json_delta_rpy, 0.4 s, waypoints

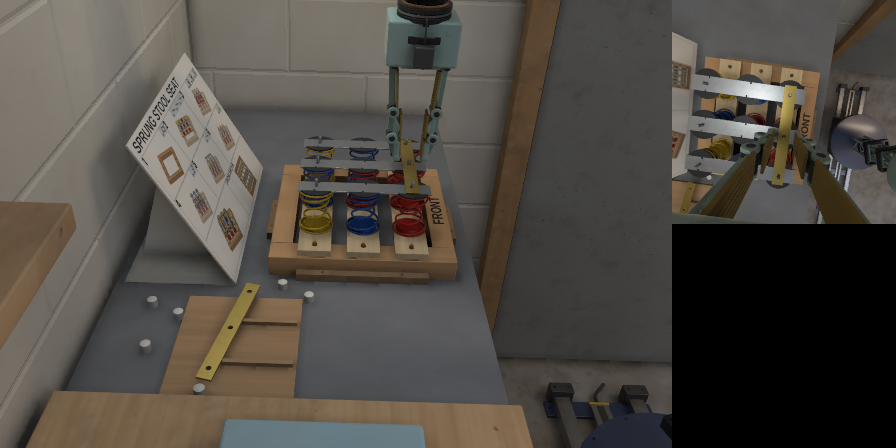R 598 -370 1027, 0 -1 -100, -96 30 0, 38. Base. Camera 1049 648 1575, -24 -80 -55, -96 28 2

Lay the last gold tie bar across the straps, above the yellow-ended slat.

{"arm": {"position": {"x": 49.6, "y": 29.5, "z": 30.7}, "rotation": {"roll": -0.3, "pitch": 0.0, "yaw": -1.4}}, "base": {"forward": 0.0, "left": -0.1, "turn_left": 0.0}}
